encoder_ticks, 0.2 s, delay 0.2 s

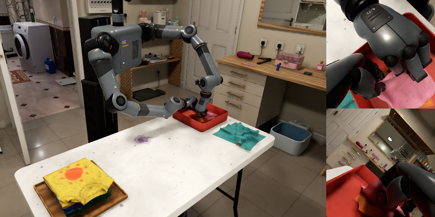R joints 26 20 -66 78 -34 7 59, 477 182 65, 29 55 -78, 22 76 61, 0, tips 17 42 121, 25 59 124, 6 59 124, -14 43 56. L joints 92 35 -127 68 -57 49 104, 554 151 64, 19 59 -79, 30 73 61, 0, tips 16 -42 122, 24 -58 125, 6 -57 124, -14 -43 56. Torso joints 670. Base. Camera 888 -1196 735, -37 82 -43, 90 43 4
2345,2272,1292,2941,1665,2124,2720,0,17,42,121,25,59,124,6,59,124,-14,43,56,3090,2450,606,2827,1401,2604,3231,0,16,-42,122,24,-58,125,6,-57,124,-14,-43,56,670,0,0,2048

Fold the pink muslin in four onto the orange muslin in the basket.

2326,2263,1305,2925,1662,2141,2699,0,19,55,116,24,51,121,6,51,120,-13,42,56,3077,2434,606,2811,1400,2597,3233,0,19,-57,116,24,-47,121,6,-49,120,-13,-42,57,670,0,0,2048
